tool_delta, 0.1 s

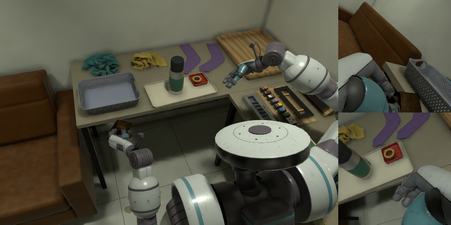R 313 834 981, -68 64 -36, 7 54 84, 91, tips 21 2 153, 30 114 155, 6 114 155. L -227 1047 840, -3 40 92, 100 2 3, 0, tips 24 -53 153, 23 -82 154, 9 -56 79. Base. Camera 1890, 1 73 68, 100 -2 0

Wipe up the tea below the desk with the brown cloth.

R500500500500500500499t500501500i500500500m500500500 L450495526497497502500t505457474i508542481m500500500 B500500500
